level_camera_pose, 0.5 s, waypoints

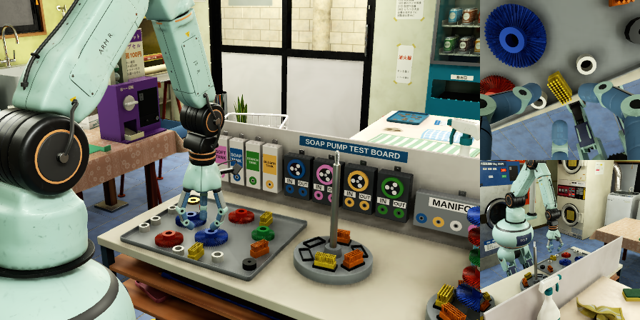R -98 512 1050, -5 100 2, 1 2 -100, 43, tips 0 -30 147, 25 15 147, -26 15 147. Base. Camera 1359, -1 33 95, 100 2 0
R475628512495600502501502400043t500500500i500500500m500500500 B500500500

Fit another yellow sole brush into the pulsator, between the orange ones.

R469633511495600502504503400043
